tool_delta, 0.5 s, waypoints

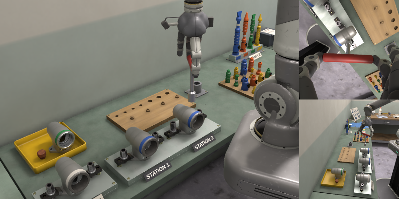R 125 452 1021, 0 100 0, -4 0 100, 113, tips 0 -72 176, 30 98 176, 0 64 178, -30 95 176. Camera 1567, -2 50 86, 100 5 0

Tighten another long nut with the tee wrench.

R564453521500500433485t500531500i500500500m500454494r500500500
